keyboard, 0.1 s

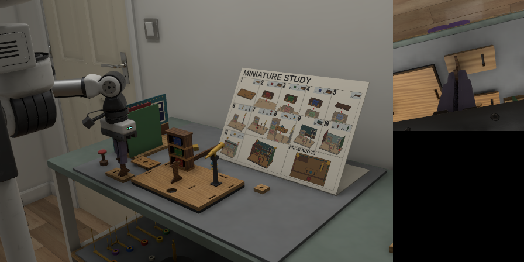R -250 471 1148, 0 100 0, -72 0 70, 3. Base. Camera 543, -2 33 94, 100 7 0

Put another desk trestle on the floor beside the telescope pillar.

> d5 r21 s3 x3
